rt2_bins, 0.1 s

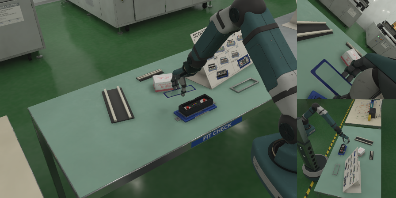R 192 -608 118, 0 -2 -100, 19 -98 2, 43, tips 16 17 125, 24 75 125, 6 75 125. Base. Camera 561 522 871, -16 -82 -56, -97 24 -7

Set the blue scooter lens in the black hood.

0 128 128 128 128 128 128 181 128 128 128 128 128 128 128 128 128 108 128 133
